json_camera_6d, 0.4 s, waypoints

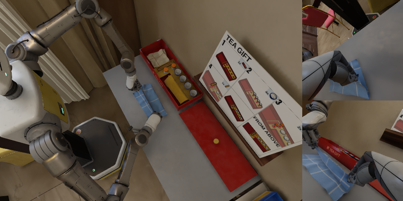R 34 90 1175, 25 -13 96, 53 -81 -25, 0, tips 17 41 135, 19 54 135, 7 48 68, -11 47 60. L -78 -91 1259, 58 21 79, 47 -87 -11, 0, tips 17 -43 135, 18 -57 136, 7 -49 68, -11 -47 61. Base. Camera 1169, -6 -39 -92
{"right": {"position": [0.034, 0.090, 1.175], "rotation": [-0.810, -0.570, 0.135, 0.530, -0.811, -0.247], "gripper": 0.000, "thumb": [0.017, 0.041, 0.135], "index": [0.019, 0.054, 0.135], "middle": [0.007, 0.048, 0.068], "ring": [-0.011, 0.047, 0.060]}, "left": {"position": [-0.078, -0.091, 1.259], "rotation": [-0.666, -0.439, 0.603, 0.474, -0.874, -0.112], "gripper": 0.000, "thumb": [0.017, -0.043, 0.135], "index": [0.018, -0.057, 0.136], "middle": [0.007, -0.049, 0.068], "ring": [-0.011, -0.047, 0.061]}, "base": [0.000, 0.000, 0.000]}

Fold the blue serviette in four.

{"right": {"position": [0.029, 0.094, 1.180], "rotation": [-0.813, -0.567, 0.136, 0.519, -0.810, -0.272], "gripper": 0.000, "thumb": [0.020, 0.066, 0.125], "index": [0.022, 0.033, 0.126], "middle": [0.007, 0.048, 0.068], "ring": [-0.011, 0.047, 0.060]}, "left": {"position": [-0.084, -0.087, 1.264], "rotation": [-0.662, -0.440, 0.607, 0.469, -0.875, -0.123], "gripper": 0.000, "thumb": [0.020, -0.065, 0.126], "index": [0.022, -0.034, 0.126], "middle": [0.007, -0.049, 0.068], "ring": [-0.011, -0.047, 0.061]}, "base": [0.000, 0.000, 0.000]}
